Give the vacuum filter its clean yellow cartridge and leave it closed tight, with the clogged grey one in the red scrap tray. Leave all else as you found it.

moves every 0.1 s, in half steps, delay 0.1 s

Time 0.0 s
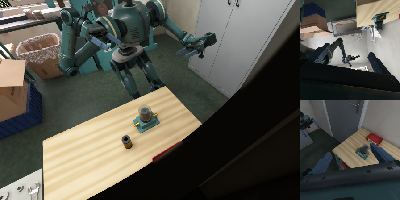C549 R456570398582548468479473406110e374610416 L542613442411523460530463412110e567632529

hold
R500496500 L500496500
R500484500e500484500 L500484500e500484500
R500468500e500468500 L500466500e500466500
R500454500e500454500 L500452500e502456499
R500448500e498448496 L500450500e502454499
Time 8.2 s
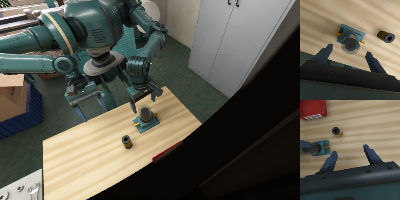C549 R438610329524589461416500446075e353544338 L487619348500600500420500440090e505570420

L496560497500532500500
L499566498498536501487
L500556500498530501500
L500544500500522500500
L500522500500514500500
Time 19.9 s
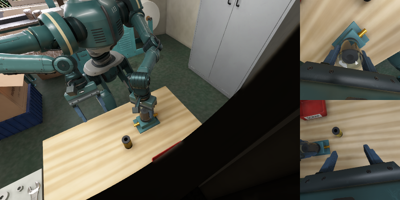C549 R438610329524589461416500446075e352544339 L486634347500600499412501547058e498588422

hold
hold
hold
L500500500503530501500
L498500501503574501500
L498500501501604502500
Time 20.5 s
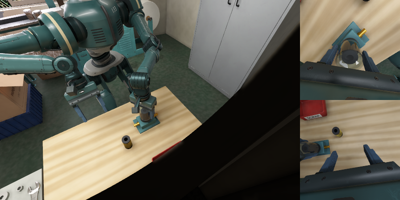C549 R438610329524589461416500446075e352544339 L486634347500600500415500553068e498587421

L501502502500612500500
L500500500500614500500
L500500500500614500500
L500500500501614502500
L502500499501614502500
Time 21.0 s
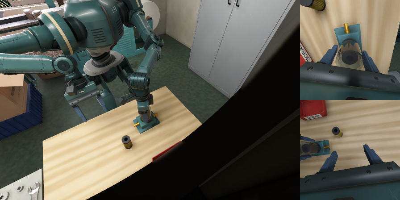C549 R438610329524589461416500446075e352544339 L486634347500600500499500600068e500584421

L502500499498612501500
L500500500498612501500
L500498500500612500500e502496499
L500500500500612500500
L498500501501614502500
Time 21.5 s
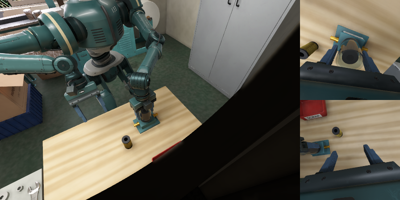C549 R438610329524589461416500446075e352544339 L486634347500600500586500551068e502581421

L500500500501614502500
L500500500500614500500
L500500500500614500500
L500500500500612500500
L502500499498614501500
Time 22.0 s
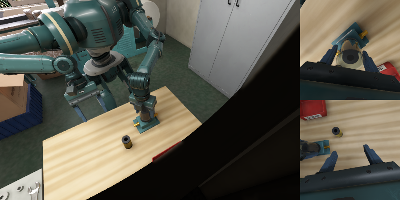C549 R438610329524589461416500446075e352544339 L486634347500600500587500451068e503579421

L502500499501614502500
L500500500501614502500
L497500499500612500500
L500498500500612500500e501500502
L502498499500584500500
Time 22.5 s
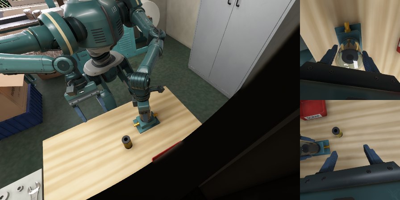C549 R438610328524589461416500446075e352544339 L486635347500600500502500400068e503576420

L500500500500540500500
hold
L500500500500500500483
hold
hold
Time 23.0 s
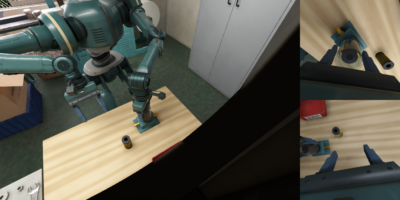C549 R438610329524589461416500446075e352544339 L486634347500600500464500407068e503577420

hold
hold
L500500500500470500500
L500500500500426500492
L500500500500398500500
